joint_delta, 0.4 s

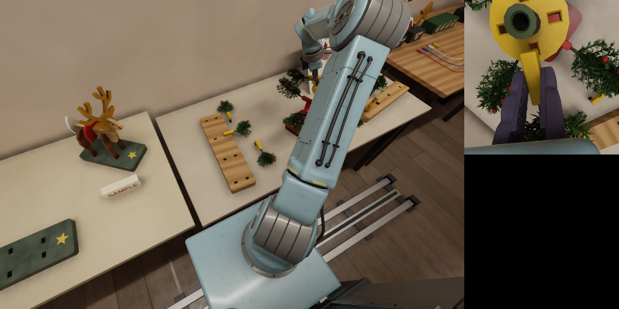R joints 55 43 25 83 -66 73 -95, 472 -443 298, -18 -33 -93, -88 47 0, 13. Torso joints 533. Base. Camera 3 152 808, 49 -25 -83, -46 -89 0

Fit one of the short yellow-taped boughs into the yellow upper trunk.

R501513495508497477519488 B500500500
